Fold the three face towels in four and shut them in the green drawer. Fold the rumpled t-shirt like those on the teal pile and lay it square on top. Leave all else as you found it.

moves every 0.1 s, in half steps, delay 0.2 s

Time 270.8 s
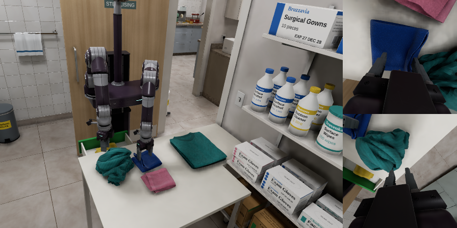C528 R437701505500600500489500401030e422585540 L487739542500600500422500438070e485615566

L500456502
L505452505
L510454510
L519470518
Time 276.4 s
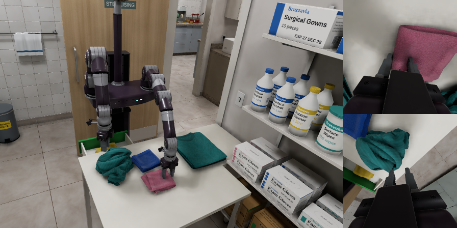C528 R437701505500600500489500401030e422585540 L525748513502600495411499454043e507645565

hold
hold
hold
L501500504500500500460
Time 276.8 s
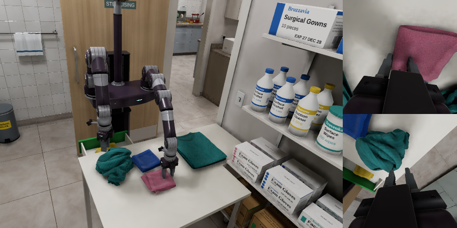C528 R437701505500600500489500401030e422585540 L525747512502600495411500454043e507644565

L501500504500500500460
L499502504500500498466
hold
L499502506
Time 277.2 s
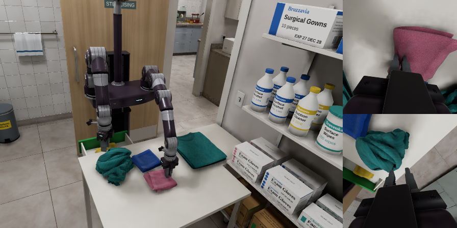C528 R437701505500600500489500401030e422585540 L526747512503600495411500454011e507644565

hold
hold
L499504506
hold
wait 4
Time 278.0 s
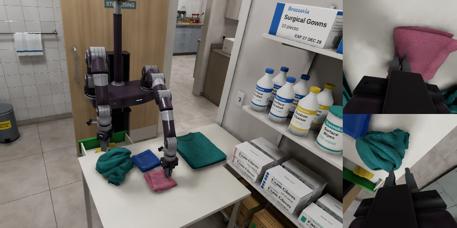C528 R437701505500600500489500401030e422585540 L526747512503600494411500454011e507644565

L499504506
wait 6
L497492506502500500500
L495476505
L493460505502500500500
L491446502502500500500
L486444499
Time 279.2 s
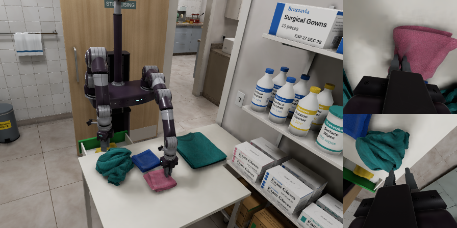C528 R437701505500600500489500401030e422585540 L525744513502600495411500454011e506639565

L481446494
L478448490
L474448487
L474448489
